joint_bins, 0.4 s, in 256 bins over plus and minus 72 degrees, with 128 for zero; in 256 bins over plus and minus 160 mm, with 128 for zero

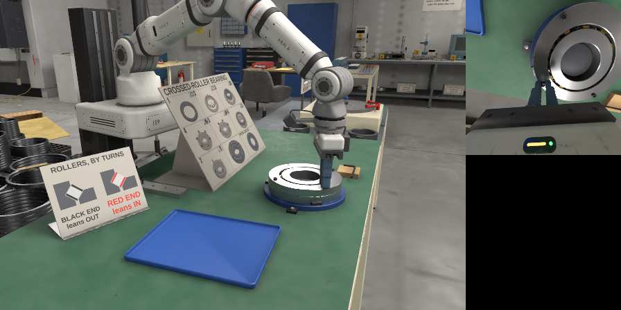R joints 6 63 65 1 53 143, 746 -71 66, 0 1 -100, -51 86 1, 8. Torso joints 603. Base. Camera 1012 -834 389, -54 78 -31, 83 56 -1

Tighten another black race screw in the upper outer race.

128 128 128 128 128 161 54 128 128 128 128
